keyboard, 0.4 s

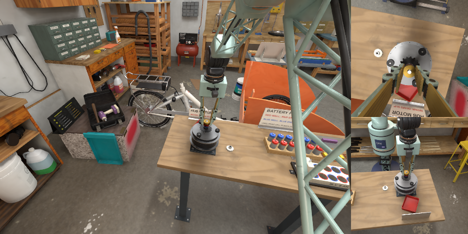R 173 537 683, 0 100 0, -99 0 17, 32. Base. Camera 732, 0 60 80, 100 0 0

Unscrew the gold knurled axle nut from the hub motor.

> z11
